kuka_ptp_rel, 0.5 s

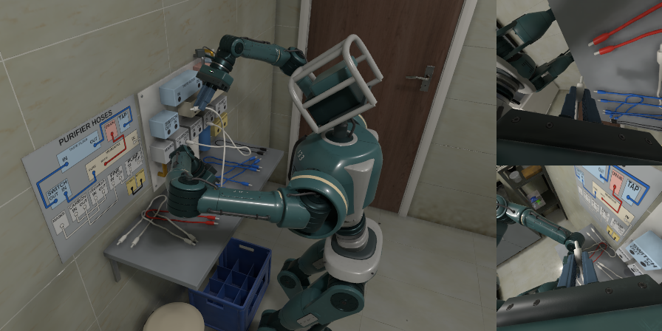R joints 128 27 -89 87 125 -67 -1, 460 25 1278, 26 62 -74, 92 -39 -1, 13. L joints 104 30 -111 95 136 -71 110, 395 44 968, -41 -38 -83, 83 -54 -17, 13. Torso joints 375. Base. Camera -62 955 1763, 30 -78 -56, -93 -37 1

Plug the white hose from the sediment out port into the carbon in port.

R: PTP_REL {A1 2.52, A2 12.03, A3 -10.89, A4 15.89, A5 -12.52, A6 4.46, A7 19.23}
R: GRIP(0.0)
L: PTP_REL {A1 6.33, A2 -7.49, A3 -0.36, A4 0.01, A5 -8.29, A6 -6.22, A7 -3.49}
L: GRIP(0.0)
